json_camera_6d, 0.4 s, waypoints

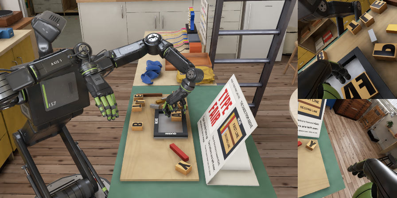R -157 38 1135, 3 88 47, 65 34 -68, 96, tips 15 -12 123, 21 106 124, 4 106 125, -13 107 122, -28 104 102. L 133 68 1503, 14 88 45, 99 -10 -11, 57, tips 14 -10 124, 23 -83 125, 6 -83 125, -10 -42 57, -22 -41 51. Base. Camera 828, -3 -88 -47
{"right": {"position": [-0.157, 0.038, 1.135], "rotation": [0.757, -0.328, 0.566, 0.653, 0.340, -0.676], "gripper": 0.096, "thumb": [0.015, -0.012, 0.123], "index": [0.021, 0.106, 0.124], "middle": [0.004, 0.106, 0.125], "ring": [-0.013, 0.107, 0.122], "little": [-0.028, 0.104, 0.102]}, "left": {"position": [0.133, 0.068, 1.503], "rotation": [0.050, -0.458, 0.888, 0.988, -0.105, -0.110], "gripper": 0.057, "thumb": [0.014, -0.010, 0.124], "index": [0.023, -0.083, 0.125], "middle": [0.006, -0.083, 0.125], "ring": [-0.010, -0.042, 0.057], "little": [-0.022, -0.041, 0.051]}, "base": [0.000, 0.000, 0.000]}

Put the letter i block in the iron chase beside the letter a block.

{"right": {"position": [-0.158, 0.038, 1.135], "rotation": [0.757, -0.328, 0.566, 0.653, 0.340, -0.676], "gripper": 0.096, "thumb": [0.015, -0.012, 0.123], "index": [0.021, 0.106, 0.124], "middle": [0.004, 0.106, 0.125], "ring": [-0.013, 0.107, 0.122], "little": [-0.028, 0.104, 0.102]}, "left": {"position": [0.131, 0.052, 1.492], "rotation": [0.050, -0.457, 0.888, 0.988, -0.106, -0.110], "gripper": 0.059, "thumb": [0.015, -0.009, 0.124], "index": [0.023, -0.083, 0.125], "middle": [0.006, -0.083, 0.126], "ring": [-0.010, -0.039, 0.064], "little": [-0.021, -0.039, 0.058]}, "base": [0.000, 0.000, 0.000]}
